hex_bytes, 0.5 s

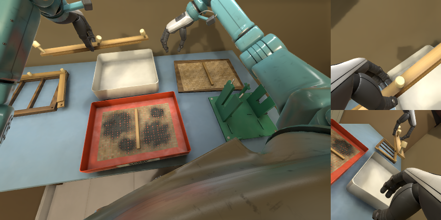R 35 319 536, -7 100 1, -100 -7 -2, 38, tips 15 20 125, 24 74 126, 6 73 125. L -267 244 438, 4 100 7, 31 6 -95, 24, tips 15 -27 124, 24 -66 125, 7 -66 125. Base. Head -26 57. Camera 513, 0 84 54, 100 0 0

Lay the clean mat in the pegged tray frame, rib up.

80080080080080080098B800800800800800800800800800800800800800800800E798008008008008008008008008007D36E3819800800
